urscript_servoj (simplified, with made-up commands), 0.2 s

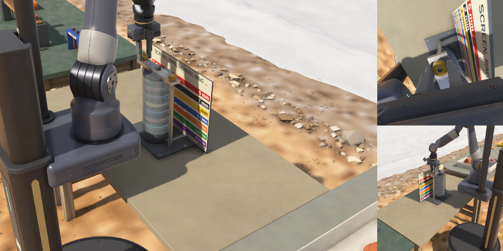R joints -38 25 98 0 57 129, 372 244 310, 1 1 -100, 100 -2 1, 27. Torso joints 581. Base. Camera -413 -1075 975, 51 67 -53, 81 -58 5
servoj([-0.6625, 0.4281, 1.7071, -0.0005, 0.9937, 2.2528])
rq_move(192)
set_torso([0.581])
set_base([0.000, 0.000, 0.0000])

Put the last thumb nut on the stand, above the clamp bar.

servoj([-0.6592, 0.4301, 1.7063, 0.0067, 0.9991, 2.7167])
rq_move(213)
set_base([0.000, 0.000, 0.0001])
